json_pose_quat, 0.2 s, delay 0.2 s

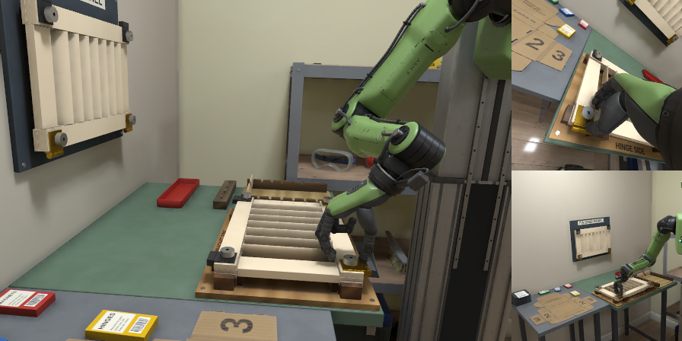R 289 -407 62, 0 4 -100, -22 -97 -4, 39, tips 16 17 125, 24 71 125, 6 72 125, -10 40 66. Base. Camera 950 -539 364, -97 -5 -23, -7 100 4
{"arm": {"position": [0.289, -0.407, 0.062], "rotation": [0.022, -0.994, 0.112, 0.004], "gripper": 0.039, "thumb": [0.016, 0.017, 0.125], "index": [0.024, 0.071, 0.125], "middle": [0.006, 0.072, 0.125], "ring": [-0.010, 0.040, 0.066]}, "base": [0.000, 0.000, 0.000]}

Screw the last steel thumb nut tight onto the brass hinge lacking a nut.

{"arm": {"position": [0.284, -0.407, 0.068], "rotation": [0.016, -0.993, 0.111, -0.027], "gripper": 0.035, "thumb": [0.015, 0.022, 0.125]}, "base": [0.000, 0.000, -0.002]}
